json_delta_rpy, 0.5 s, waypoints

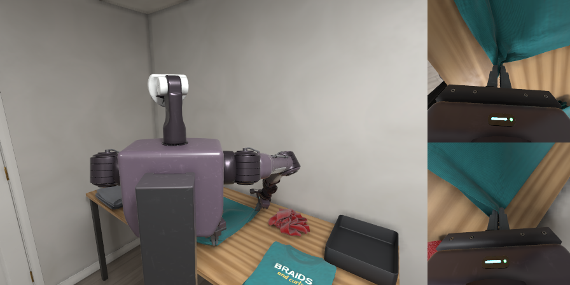R 625 -415 41, 39 22 -89, 91 3 41, 2. L 325 -136 43, 17 -5 -98, 42 -90 12, 5. Base. Camera -613 -101 779, 97 -3 -24, -3 -100 0

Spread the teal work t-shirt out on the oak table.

{"right": {"position": {"x": -2.9, "y": -3.8, "z": -5.2}, "rotation": {"roll": -0.4, "pitch": 0.9, "yaw": 0.0}, "grip": 0.01}, "left": {"position": {"x": -3.5, "y": -2.6, "z": -5.0}, "rotation": {"roll": 0.2, "pitch": 0.3, "yaw": 0.1}, "grip": 0.06}}
